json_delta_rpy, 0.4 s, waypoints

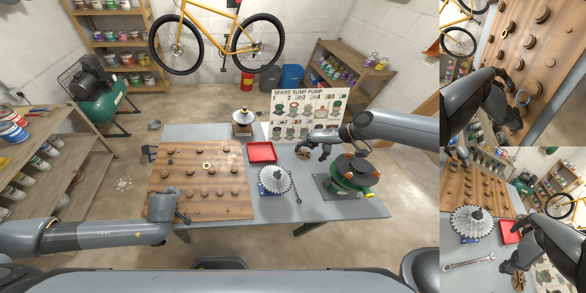R 504 -357 208, 0 -1 -100, 61 80 -1, 50, tips 16 1 124, 28 91 125, 6 44 75, -13 40 66. L 348 204 54, -15 38 -91, -96 17 23, 29, tips 17 -16 108, 27 -77 109, 6 -44 75, -13 -40 67. Base. Head 0 50. Camera 127 0 706, 64 0 -77, 0 -100 0

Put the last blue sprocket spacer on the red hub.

{"right": {"position": {"x": 0.1, "y": 0.1, "z": 0.0}, "thumb": {"thumb_x": 0.1, "thumb_y": 0.7, "thumb_z": 0.0}, "index": {"index_x": -0.1, "index_y": 0.2, "index_z": 0.0}, "middle": {"middle_x": 0.0, "middle_y": 0.0, "middle_z": 0.1}, "ring": {"ring_x": -0.1, "ring_y": 0.0, "ring_z": 0.1}}, "left": {"position": {"x": 1.3, "y": 0.8, "z": -35.6}, "rotation": {"roll": -0.5, "pitch": 0.5, "yaw": 0.0}, "thumb": {"thumb_x": 0.1, "thumb_y": 0.2, "thumb_z": 0.0}, "index": {"index_x": -0.2, "index_y": 0.4, "index_z": 0.4}, "middle": {"middle_x": 0.0, "middle_y": 0.0, "middle_z": 0.1}, "ring": {"ring_x": 0.0, "ring_y": -0.1, "ring_z": 0.5}}, "base": {"forward": 0.0, "left": 0.1, "turn_left": 0.0}, "head": {"pan": -0.1, "tilt": 0.0}}
